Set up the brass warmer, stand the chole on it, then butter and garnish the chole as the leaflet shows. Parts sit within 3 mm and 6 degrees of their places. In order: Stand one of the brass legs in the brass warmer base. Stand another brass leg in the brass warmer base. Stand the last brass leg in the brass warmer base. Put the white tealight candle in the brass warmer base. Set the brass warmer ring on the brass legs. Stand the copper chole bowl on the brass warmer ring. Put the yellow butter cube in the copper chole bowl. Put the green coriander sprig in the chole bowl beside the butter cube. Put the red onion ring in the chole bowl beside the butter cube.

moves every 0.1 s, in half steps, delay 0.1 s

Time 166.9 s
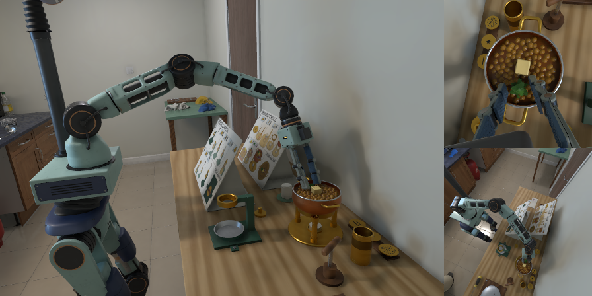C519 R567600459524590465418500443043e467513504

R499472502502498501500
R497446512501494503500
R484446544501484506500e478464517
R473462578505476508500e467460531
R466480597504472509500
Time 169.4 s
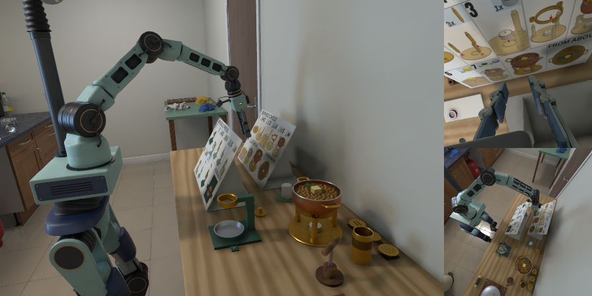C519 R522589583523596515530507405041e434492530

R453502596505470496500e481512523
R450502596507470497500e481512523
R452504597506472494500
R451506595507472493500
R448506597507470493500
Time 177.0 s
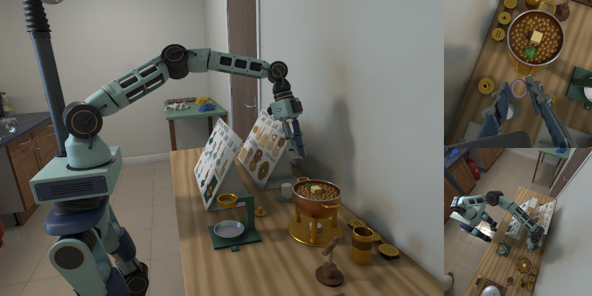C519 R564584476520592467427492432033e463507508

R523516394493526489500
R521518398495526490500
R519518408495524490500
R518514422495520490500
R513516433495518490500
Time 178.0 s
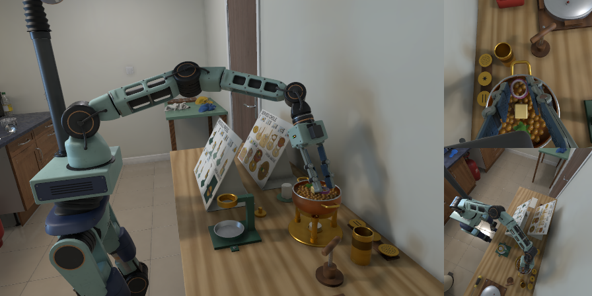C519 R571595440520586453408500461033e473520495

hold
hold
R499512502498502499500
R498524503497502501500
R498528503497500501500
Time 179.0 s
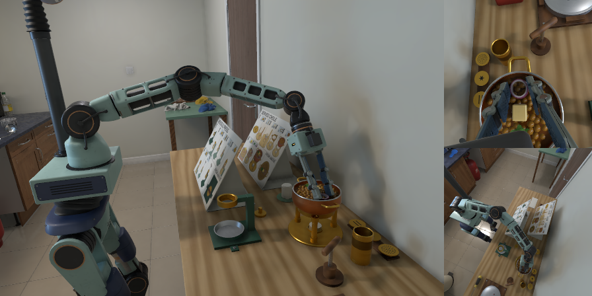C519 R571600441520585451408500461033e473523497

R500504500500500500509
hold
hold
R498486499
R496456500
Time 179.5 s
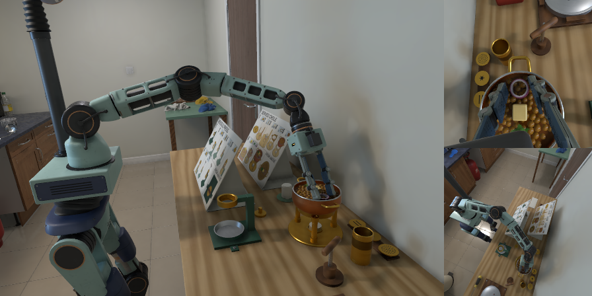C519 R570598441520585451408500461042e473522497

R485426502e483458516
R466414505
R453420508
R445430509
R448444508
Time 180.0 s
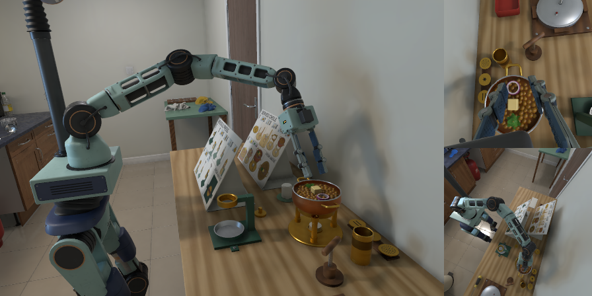C519 R560578443521585452408501461042e464505504

R454454507
R459464505
R466476505
R477486503
hold
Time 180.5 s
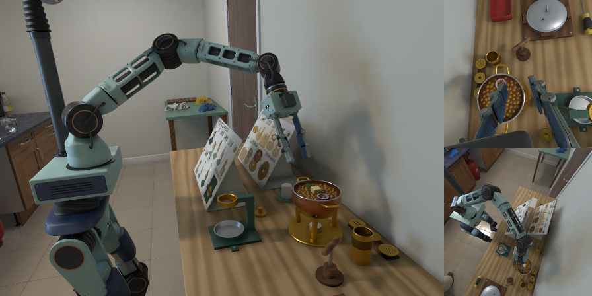C519 R551570444521585451408500461042e455495509

hold
hold
hold
hold
hold
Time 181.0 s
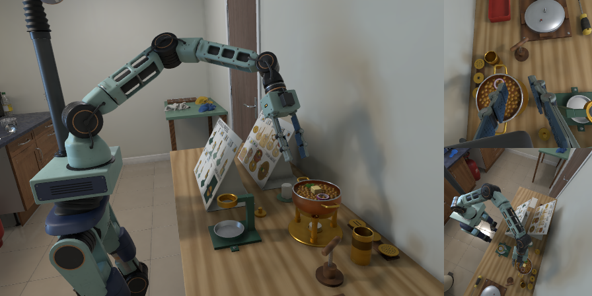C519 R551570444520585451408500461042e455495509

hold
hold
hold
hold
hold
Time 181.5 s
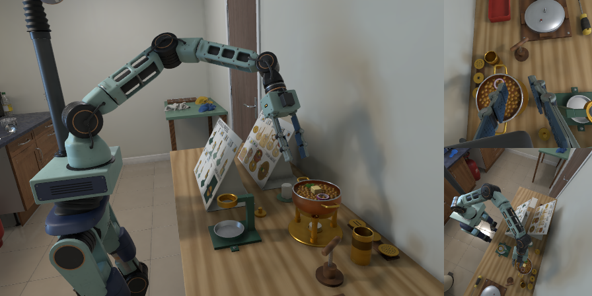C519 R551570444520585451408500461042e455495509

done
